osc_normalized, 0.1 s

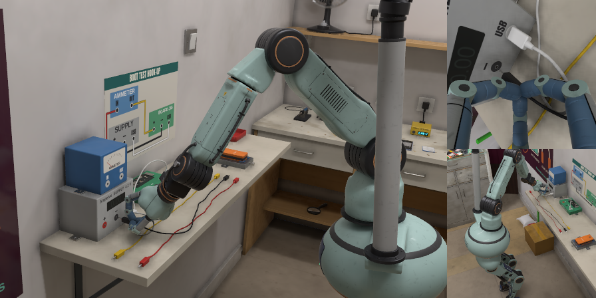R 515 286 34, 67 -5 -74, -74 5 -67, 1, tips 0 -9 131, 8 2 134, -9 3 133. Base. Camera -105 1250 644, 35 -88 -33, -92 -39 7

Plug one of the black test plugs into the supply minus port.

[0.017, 0.003, 0.002, 0.001, 0.007, 0.000, 1.00, 0.000, 0.000, 0.000, 0.000, 0.000, 0.000, 0.000, 0.000, 0.000, 0.000, 0.000, 0.000]
